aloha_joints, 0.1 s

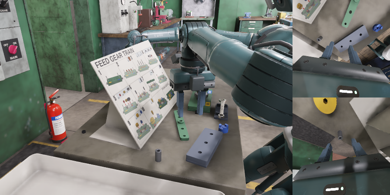R joints 98 14 -105 40 -65 70 -31, 678 -119 930, 21 29 -93, -80 59 0, 62. L joints 120 63 -100 131 -69 94 4, 320 230 987, 0 0 -100, -89 -46 0, 46. Torso joints 317. Base. Camera 260 812 1274, 29 -88 -39, -95 -30 -2
[2.100, 1.107, -1.754, 2.284, -1.200, 1.642, 0.072, 0.42, 1.711, 0.247, -1.825, 0.695, -1.127, 1.218, -0.543, 0.57, 0.317, 0.000, 0.000, 0.000]

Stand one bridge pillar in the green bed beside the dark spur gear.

[2.100, 1.108, -1.754, 2.284, -1.200, 1.642, 0.071, 0.42, 1.700, 0.245, -1.827, 0.702, -1.133, 1.188, -0.521, 0.57, 0.317, 0.000, 0.000, 0.000]
